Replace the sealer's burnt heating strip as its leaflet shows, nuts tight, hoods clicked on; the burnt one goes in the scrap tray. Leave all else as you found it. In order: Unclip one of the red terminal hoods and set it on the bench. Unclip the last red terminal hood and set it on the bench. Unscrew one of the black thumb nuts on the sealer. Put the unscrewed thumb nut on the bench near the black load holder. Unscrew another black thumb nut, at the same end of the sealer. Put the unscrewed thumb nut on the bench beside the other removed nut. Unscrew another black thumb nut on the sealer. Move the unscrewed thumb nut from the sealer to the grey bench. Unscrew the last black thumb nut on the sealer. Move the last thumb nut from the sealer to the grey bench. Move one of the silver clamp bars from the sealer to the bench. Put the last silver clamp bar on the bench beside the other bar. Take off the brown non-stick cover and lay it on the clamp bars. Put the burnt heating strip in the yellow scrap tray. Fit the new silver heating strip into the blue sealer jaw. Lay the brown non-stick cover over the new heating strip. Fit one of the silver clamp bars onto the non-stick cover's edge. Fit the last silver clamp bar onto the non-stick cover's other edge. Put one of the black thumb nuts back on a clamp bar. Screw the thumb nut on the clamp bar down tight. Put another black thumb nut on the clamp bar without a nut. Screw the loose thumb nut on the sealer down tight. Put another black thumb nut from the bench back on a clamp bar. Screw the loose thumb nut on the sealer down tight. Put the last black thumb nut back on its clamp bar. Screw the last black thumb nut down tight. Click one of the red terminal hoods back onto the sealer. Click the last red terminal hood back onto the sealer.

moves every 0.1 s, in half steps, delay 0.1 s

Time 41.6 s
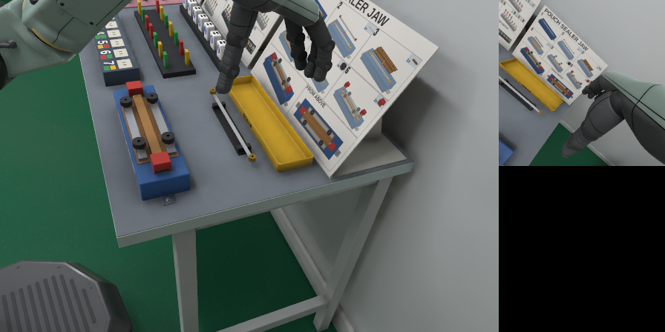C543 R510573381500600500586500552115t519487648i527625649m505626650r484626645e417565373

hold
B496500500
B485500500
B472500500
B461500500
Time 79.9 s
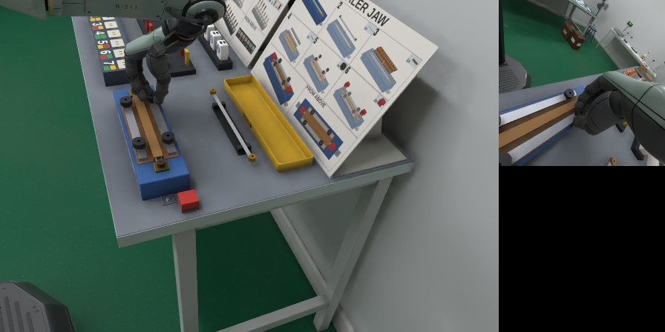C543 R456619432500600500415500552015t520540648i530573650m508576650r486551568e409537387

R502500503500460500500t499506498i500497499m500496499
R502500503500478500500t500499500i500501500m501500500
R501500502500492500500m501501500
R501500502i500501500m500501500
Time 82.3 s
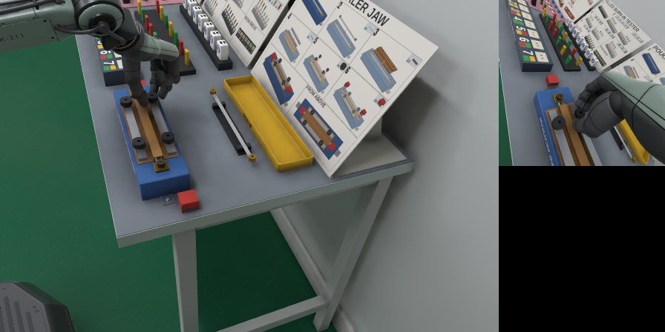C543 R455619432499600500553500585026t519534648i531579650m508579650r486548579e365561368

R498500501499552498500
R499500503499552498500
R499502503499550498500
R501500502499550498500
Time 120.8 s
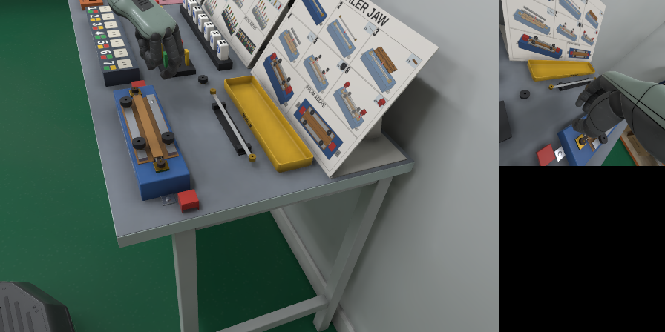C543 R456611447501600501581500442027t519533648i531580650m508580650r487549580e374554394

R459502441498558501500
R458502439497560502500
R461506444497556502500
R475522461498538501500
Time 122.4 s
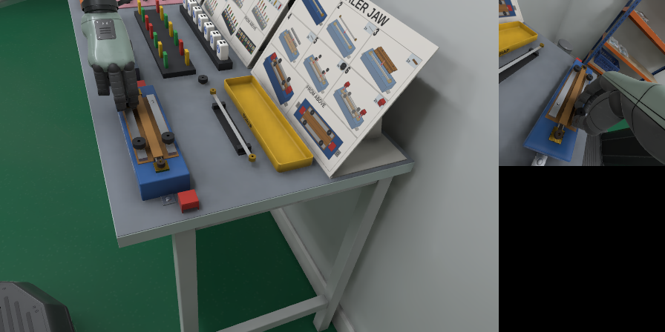C543 R443619428500600500530500405014t520540648i531573649m508575649r487549576e373555391

Rt501519494m500490496r500500497
Rt501518494i498490497r500501497
Ri498491497m500491497r500501497
R500498500t501516495i499492497m500492497r500501497
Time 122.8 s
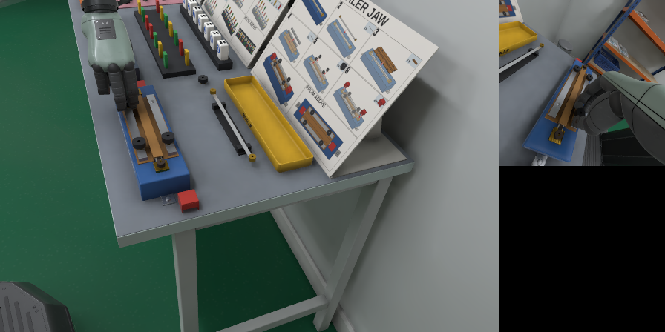C543 R443619428500600500530500405015t520539648i531573650m508574649r487549572e373555391

Rt501515495r500501497
Rt501514496i499493498m499493497
Rt500513496r500501498
Rr500501499
Ri499494498
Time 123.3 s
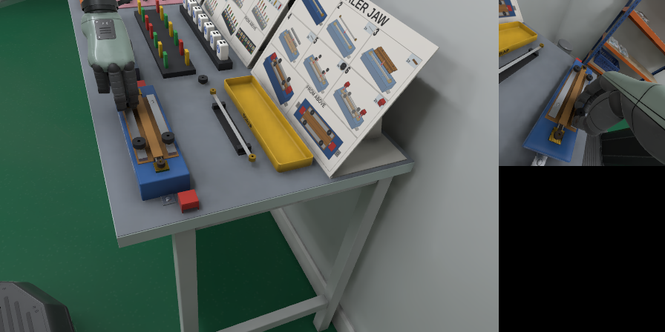C543 R443619428500600500530500405015t520539648i531573650m508574649r487551568e373555391

R500498500500478500500
R498498501500442500500
R497498499500422500500
R497498499499418498500t501514496i499493498
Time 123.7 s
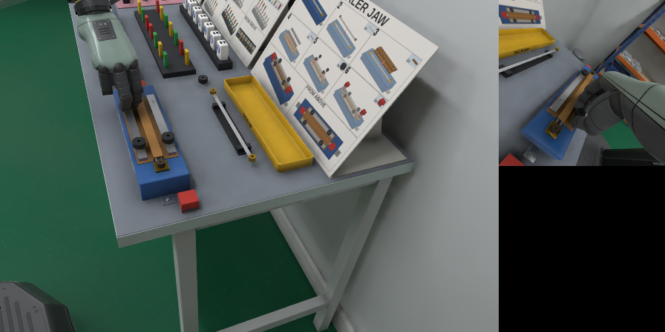C543 R443619428499600500556500417015t519539648i531573650m507575649r487551568e369557387

R497500499501418497500t502517494i498491497m500491496
R497500499502420499500t502519494i498490497m500490496
R498498497502424499500t502520493
R498498497502430499500t502520493i498489496m500489496
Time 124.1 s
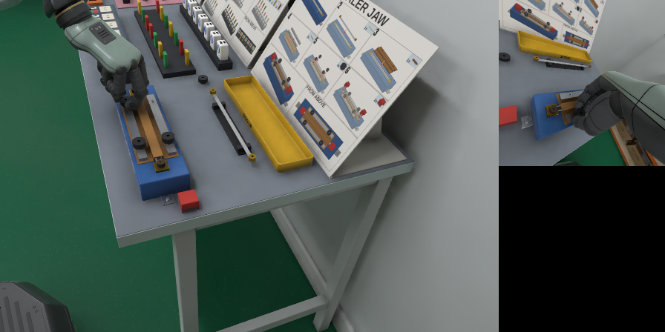C543 R442619428499600499594500465015t520540648i531573650m508574649r487551568e357562372

R499500498502434499500m500490496
R499500498502438499500
R499498498502444499500i499491497
R499498498502448499500
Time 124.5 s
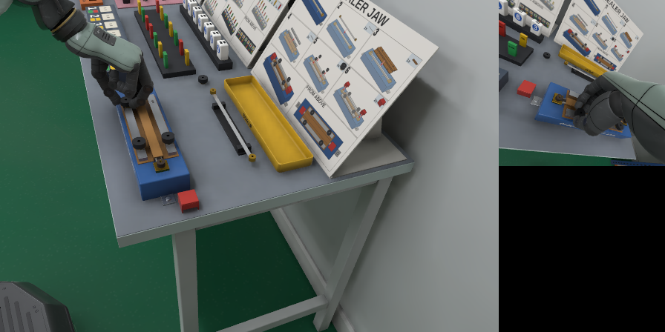C543 R442619428500600499599500515015t520540648i531572649m508574649r487551568e349563363

R499500498503450501500t501519494
R501498497501452502500
R501498497500452500500
R500500500502452499500
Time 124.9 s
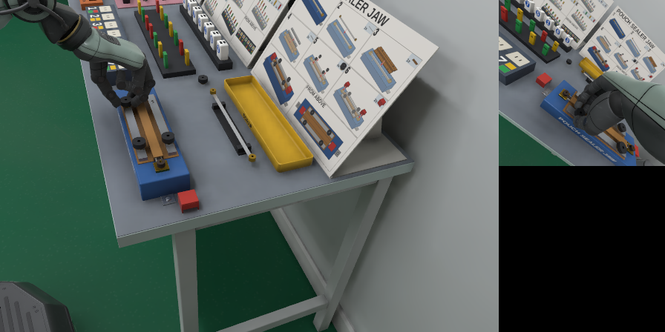C543 R442619428500600499586500551015t520540648i531572650m508574649r487551568e347564360

R500500500501452502500t501517494i498492497m499491496
R501498497501450502500t501516495m499492497
R502500499501448502500
R502500499500444500500
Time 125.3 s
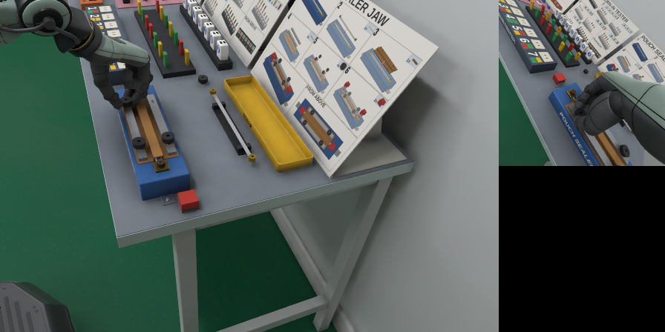C543 R442619428500600500560500580015t520540648i531573649m508574649r487551568e350563362

R502498499500438500500t501518494m500491496
R502500499499434503500
R502500499499430503500
R502500499498424501500t501519494i498491497
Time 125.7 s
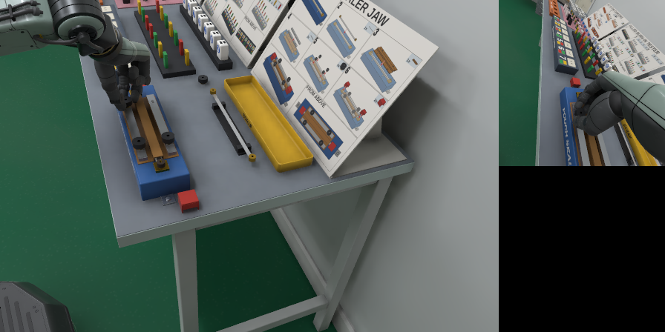C543 R442619427501600500516500599015t520539648i531573649m508574649r487551568e360562365

R503500501498418501500
R503500501499414503500
R503500501499414503500t501520493
R503500501498414501500
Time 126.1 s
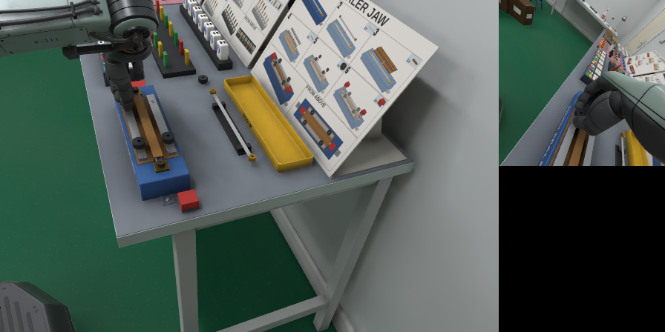C543 R443619427501600501454500589015t520539648i530573649m508574649r487551568e378558371

R503500501498414501500
R502500503497414502500
R502498503497438502500
R501498502498472501500t501521493i499489497m500490496
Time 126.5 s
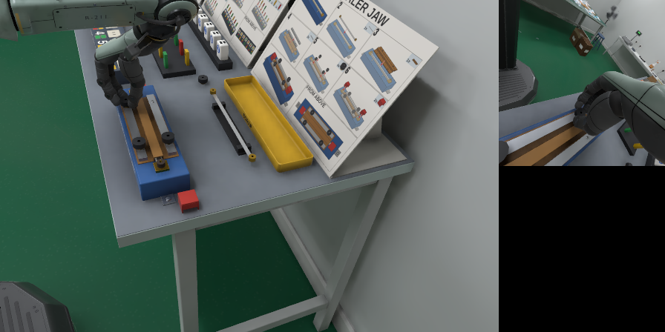C543 R443619427500600501410500544015t520540648i530573649m508574649r487551568e395549382

hold
Rt500520493
Rt500516495i498492497m500491497r500501499
Rt499511497i498495498m500494498
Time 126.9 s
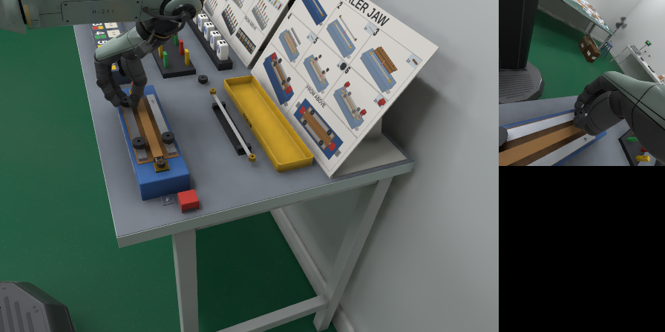C543 R443619427500600501407500538014t520540648i531572650m508574649r487551568e398547384

Rt500509497m500495498
Rt500505499i500497500m500497499
Rt500501500i501499500m500499500r500499501
Rt501500500i501500500m500500499
Rt500500499i500501500m500501500
hold
Rt500499500i499502500m500501500
Rt500498500i500503499m500503499
